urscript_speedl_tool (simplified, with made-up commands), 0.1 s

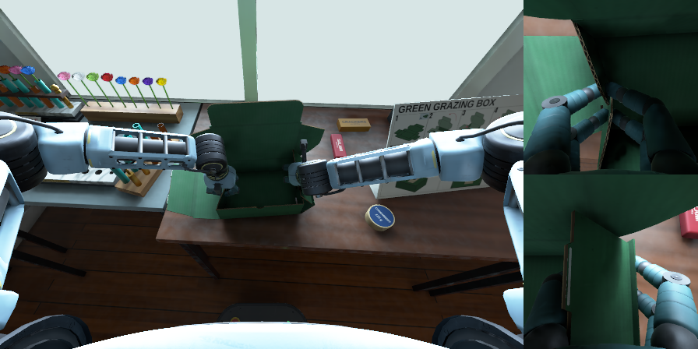R 118 544 404, 1 77 64, 100 -6 5, 27, tips 18 -14 128, 19 29 132, -19 22 130, -19 -13 129. L -114 558 350, -1 98 22, 100 1 1, 0, tips 20 -1 126, 19 -13 128, -19 -8 127, -19 5 126. Base. Head 0 54. Camera 616, 0 81 59, 100 0 0

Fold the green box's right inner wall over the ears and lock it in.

right: speedl(in_tool([-0.003, 0.000, -0.010, 0.00, 0.00, 0.00]), a=5)
right: rq_move(227)
right: set_thumb([0.000, 0.000, 0.000])
right: set_index([0.000, 0.000, 0.000])
right: set_middle([0.000, 0.000, 0.000])
right: set_ring([0.000, 0.000, 0.000])
left: speedl(in_tool([-0.007, 0.000, -0.007, 0.00, 0.00, 0.00]), a=5)
left: rq_move(255)
left: set_thumb([0.000, 0.000, 0.000])
left: set_index([0.000, 0.000, 0.000])
left: set_middle([0.000, 0.000, 0.000])
left: set_ring([0.000, 0.000, 0.000])
set_base([0.000, 0.000, 0.00])
set_head([0.00, 0.00])
